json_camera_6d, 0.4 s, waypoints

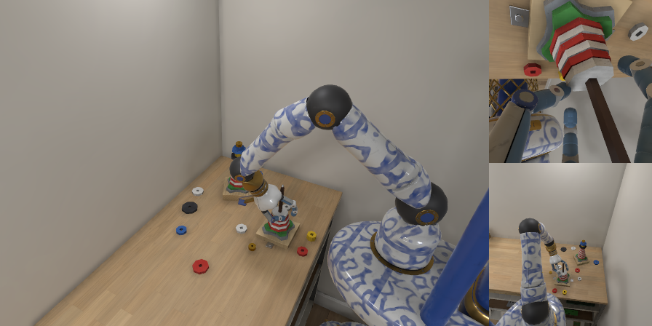R 129 173 1072, 54 62 58, 52 -78 35, 57, tips 0 -8 146, 60 32 147, -29 17 147. Base. Camera 843, 2 -83 -56
{"arm": {"position": [0.129, 0.173, 1.072], "rotation": [-0.666, -0.110, 0.738, 0.519, -0.780, 0.351], "gripper": 0.057, "thumb": [0.000, -0.008, 0.146], "index": [0.060, 0.032, 0.147], "middle": [-0.029, 0.017, 0.147]}, "base": [0.000, 0.000, 0.000]}

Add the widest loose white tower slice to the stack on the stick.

{"arm": {"position": [0.103, 0.168, 1.048], "rotation": [-0.677, -0.104, 0.728, 0.506, -0.785, 0.358], "gripper": 0.057, "thumb": [0.000, -0.008, 0.147], "index": [0.060, 0.032, 0.147], "middle": [-0.029, 0.017, 0.147]}, "base": [0.000, 0.000, 0.000]}
